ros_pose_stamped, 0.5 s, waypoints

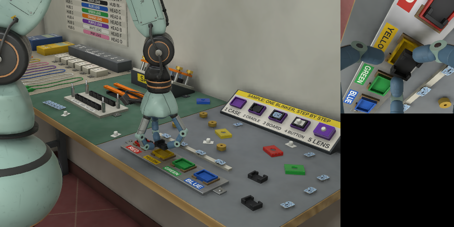R 276 -159 839, -1 0 -100, 100 3 -1, 40, tips 0 -26 132, 26 14 133, -26 14 133. Base. Camera -369 -965 1327, 60 71 -36, 76 -65 0
pose: {position: {x: 0.2761, y: -0.1586, z: 0.8394}, orientation: {x: -0.698, y: -0.716, z: 0.002, w: 0.003}}
gripper: {position: 0.0400}
thumb: {thumb_x: 0.0000, thumb_y: -0.0258, thumb_z: 0.1324}
index: {index_x: 0.0255, index_y: 0.0138, index_z: 0.1329}
middle: {middle_x: -0.0255, middle_y: 0.0142, middle_z: 0.1329}
base: {forward: 0.0000, left: 0.0000, turn_left: 0.000}

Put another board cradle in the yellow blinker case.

pose: {position: {x: 0.2760, y: -0.1585, z: 0.8282}, orientation: {x: -0.701, y: -0.713, z: 0.002, w: 0.003}}
gripper: {position: 0.0364}
thumb: {thumb_x: 0.0000, thumb_y: -0.0253, thumb_z: 0.1325}
index: {index_x: 0.0226, index_y: 0.0132, index_z: 0.1320}
middle: {middle_x: -0.0226, middle_y: 0.0138, middle_z: 0.1320}
